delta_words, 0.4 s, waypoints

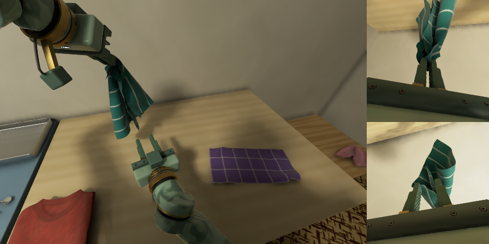R -113 358 310, -46 -1 89, -89 0 -46, 29. L -175 134 366, 13 67 73, -98 0 18, 7. Base. Head 0 42. Camera 1281, 0 67 74, 100 0 0

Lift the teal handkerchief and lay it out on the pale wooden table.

R left 9 down 2 near 1 cw 2 L right 0 tipaway 0 close 3 B500500500
